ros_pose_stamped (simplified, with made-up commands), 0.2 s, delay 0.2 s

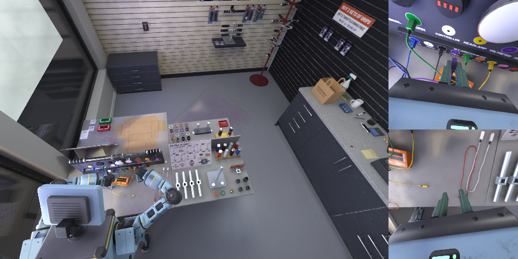R 411 -314 247, 7 2 -100, 20 -98 -1, 26. L 558 0 132, 61 6 -79, 7 -100 -1, 12. Base. Camera -70 -601 1642, 56 -11 -82, -15 -99 3
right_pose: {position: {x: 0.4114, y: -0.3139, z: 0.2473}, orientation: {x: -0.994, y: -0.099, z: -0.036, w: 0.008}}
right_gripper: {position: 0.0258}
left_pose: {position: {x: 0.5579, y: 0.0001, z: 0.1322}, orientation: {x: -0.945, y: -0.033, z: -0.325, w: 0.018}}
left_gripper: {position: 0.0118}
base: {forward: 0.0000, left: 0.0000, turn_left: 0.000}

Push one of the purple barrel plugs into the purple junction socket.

right_pose: {position: {x: 0.4115, y: -0.3141, z: 0.2471}, orientation: {x: -0.994, y: -0.099, z: -0.036, w: 0.008}}
left_pose: {position: {x: 0.5837, y: -0.0004, z: 0.0845}, orientation: {x: -0.946, y: -0.001, z: -0.324, w: 0.003}}
left_gripper: {position: 0.0004}
base: {forward: 0.0001, left: -0.0001, turn_left: 0.000}
